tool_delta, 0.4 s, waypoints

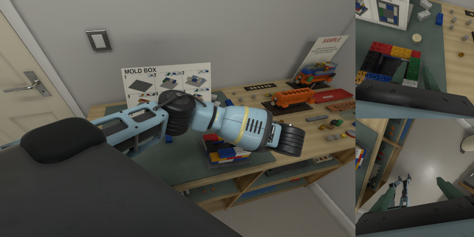R 445 234 -2, 0 100 0, 84 0 -54, 110. L 270 470 357, -10 77 64, 99 0 15, 41. Base. Head 33 45. Camera 566, 0 71 71, 100 0 0

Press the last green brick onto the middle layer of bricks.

R500500500 L506500494500492500492 B500500500
